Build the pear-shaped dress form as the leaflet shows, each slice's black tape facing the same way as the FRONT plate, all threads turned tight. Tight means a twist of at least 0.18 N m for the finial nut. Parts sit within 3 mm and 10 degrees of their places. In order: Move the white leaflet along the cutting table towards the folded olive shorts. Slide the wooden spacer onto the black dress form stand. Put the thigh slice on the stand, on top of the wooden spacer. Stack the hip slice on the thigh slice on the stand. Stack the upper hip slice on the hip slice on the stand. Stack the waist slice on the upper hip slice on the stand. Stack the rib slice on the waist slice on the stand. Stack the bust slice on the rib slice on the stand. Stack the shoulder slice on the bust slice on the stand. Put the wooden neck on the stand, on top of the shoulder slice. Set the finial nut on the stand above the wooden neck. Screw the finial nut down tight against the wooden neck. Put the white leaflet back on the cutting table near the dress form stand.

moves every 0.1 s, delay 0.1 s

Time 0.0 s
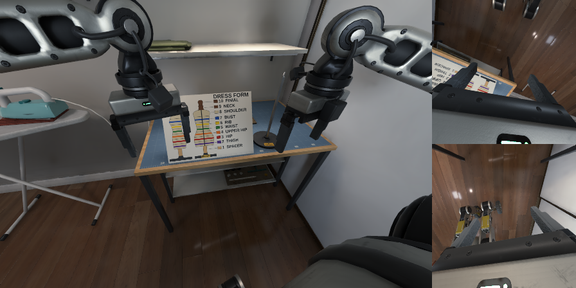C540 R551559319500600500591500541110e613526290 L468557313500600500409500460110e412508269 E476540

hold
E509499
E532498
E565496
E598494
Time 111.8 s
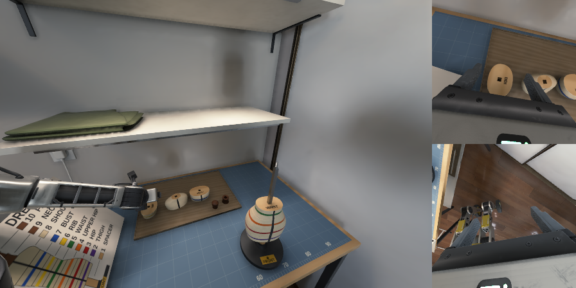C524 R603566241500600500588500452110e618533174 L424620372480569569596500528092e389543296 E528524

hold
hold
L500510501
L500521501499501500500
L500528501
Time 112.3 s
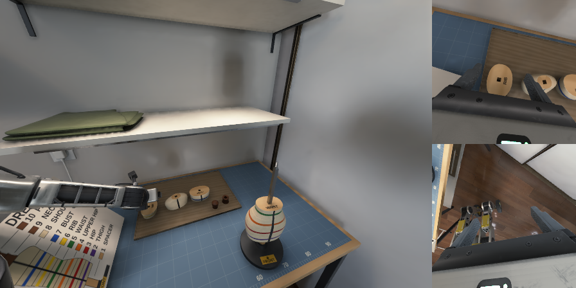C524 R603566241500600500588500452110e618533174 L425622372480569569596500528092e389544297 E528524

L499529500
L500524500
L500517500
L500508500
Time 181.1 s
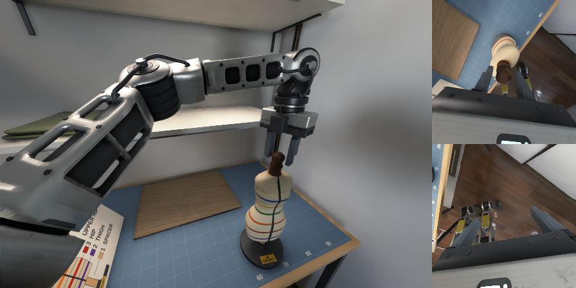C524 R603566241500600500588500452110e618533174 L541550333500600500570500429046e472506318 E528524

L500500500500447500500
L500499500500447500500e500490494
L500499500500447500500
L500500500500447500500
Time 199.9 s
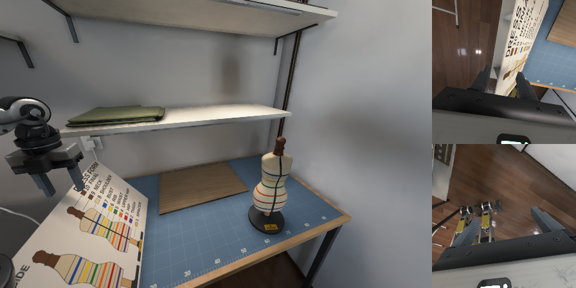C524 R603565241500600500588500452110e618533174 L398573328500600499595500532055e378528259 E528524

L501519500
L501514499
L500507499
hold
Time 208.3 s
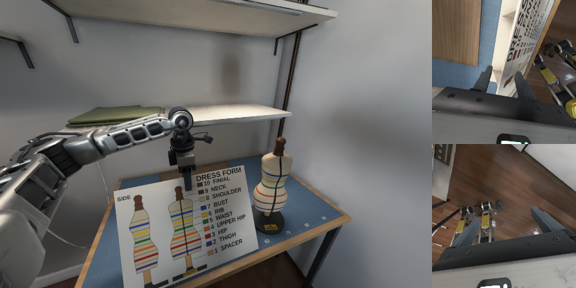C524 R603566241500600500588500452110e618533174 L476579346501600500532500405049e411541318 E528524

L500473500e506489503
L500476500
L500481500
L500489500
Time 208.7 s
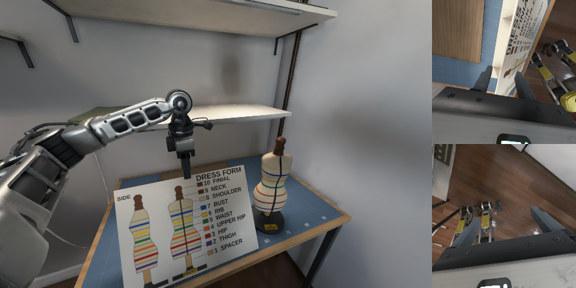C524 R603565241500600500588500452110e618533174 L476568346500600500532500405049e413536319 E528524

hold
hold
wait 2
L500493496500500501540
L500485490500500501540e498489498
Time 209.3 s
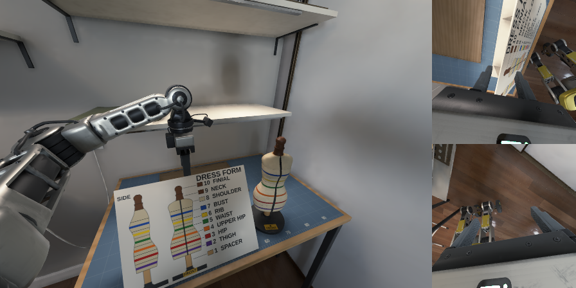C524 R603565241500600500588500452110e618533174 L476566346500600500532500405049e413535319 E528524

L500480480500500500540e496485496
L499480472500500500528e493486494
L499482466e493489494
L500483463e495490495
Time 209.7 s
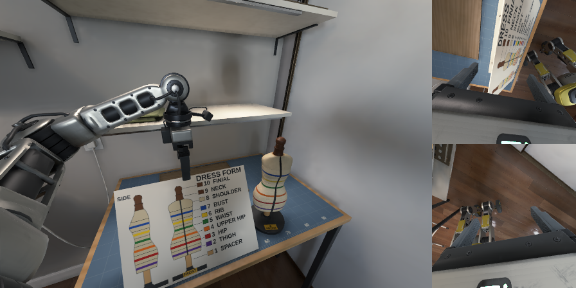C524 R603566241500600500588500452110e618533174 L476559338500600500532501405110e412531318 E528524

L500486465
L500488470
L500492476
L500494482
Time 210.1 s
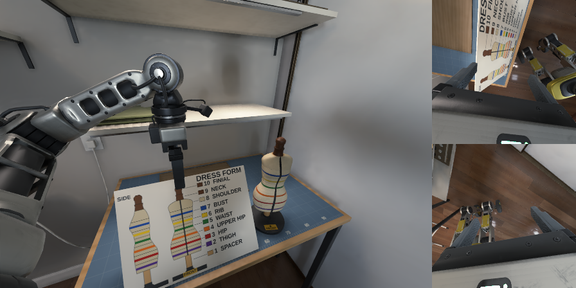C524 R603566241500600500588500452110e618533174 L476553324500600501532501405110e410527316 E528524

L500497490
hold
L500500500
hold
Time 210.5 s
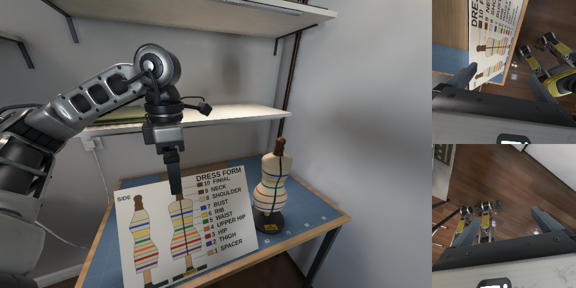C524 R603566241500600500588500452110e618533174 L476552319500600500532501405110e410526316 E528524

hold
hold
hold
hold
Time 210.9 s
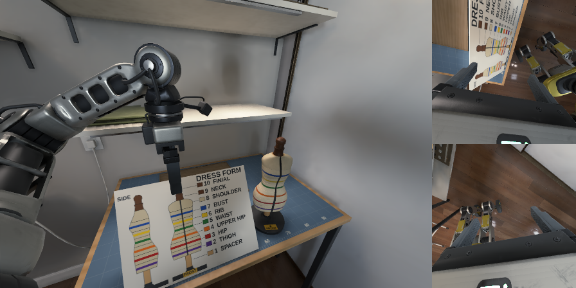C524 R603566241500600500588500452110e618533174 L476552319500600500532500405110e410526316 E528524

hold
hold
hold
hold
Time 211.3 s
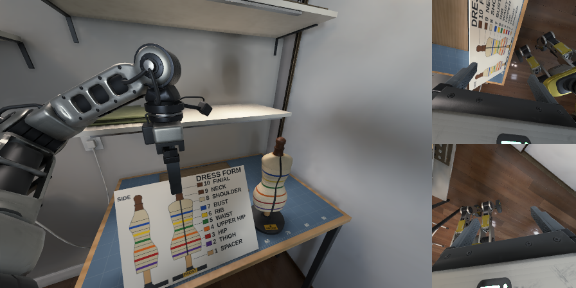C524 R603566241500600500588500452110e618533174 L476552319500600500532500405110e410526316 E528524

done
